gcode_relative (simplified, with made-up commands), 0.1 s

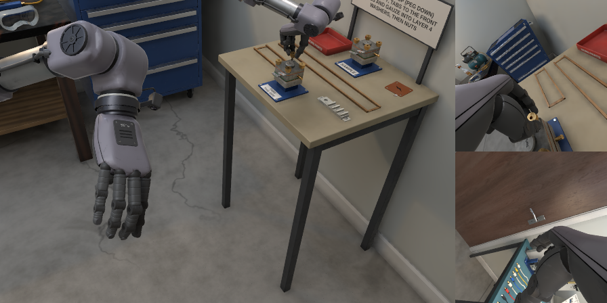R 339 -368 291, -13 -48 -87, 90 -42 10, 96, tips 15 -12 123, 26 105 124, 5 106 125, -16 106 122, -40 102 103. L 248 544 112, -2 1 -100, 91 -42 -2, 11, tips 15 -34 124, 21 -59 125, 5 -60 125, -12 -43 56, -28 -40 50. Base. Camera 700 -662 797, -37 65 -66, 86 52 3

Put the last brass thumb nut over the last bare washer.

T2 G91 G1 X0.7 Y0.4 Z-0.4 A0.0 B0.0 C0.0 S0.0
